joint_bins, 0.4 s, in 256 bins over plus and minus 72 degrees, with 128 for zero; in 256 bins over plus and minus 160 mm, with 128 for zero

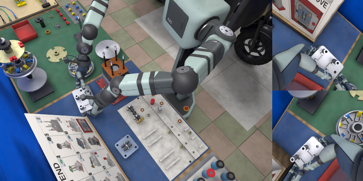R joints 105 6 53 68 36 -13 76, 642 23 67, 29 81 -50, 22 -57 -80, 81, tips 13 -11 103, 17 90 104, 3 94 104, -11 92 101. L joints 105 27 57 76 38 -13 60, 641 108 65, 28 -82 -50, -23 -56 79, 81, tips 12 10 103, 18 -91 103, 3 -95 104, -11 -93 101. Torso joints 718. Base. Camera 651 533 880, -26 -41 -88, -88 47 4

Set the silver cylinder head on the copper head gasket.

133 129 129 130 131 126 129 237 128 128 128 128 128 128 128 126 128 128 127 129 133 129 129 131 132 126 130 237 128 128 128 128 130 129 128 131 128 128 130 129 128 128 128 128
